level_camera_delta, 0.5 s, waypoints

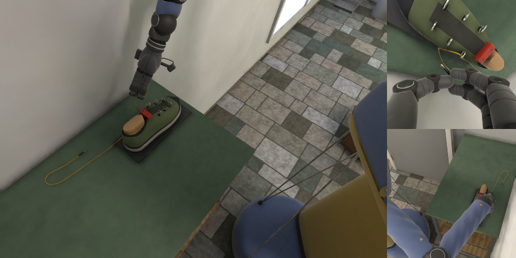R -165 664 568, -37 86 -36, -6 -41 -91, 0, tips 0 -7 159, 15 6 161, -15 5 159. Base. Camera 792, 4 84 54, 100 -5 0

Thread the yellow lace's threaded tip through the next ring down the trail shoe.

R549503507472497520500t500503499i500496498m500499500 B500500500
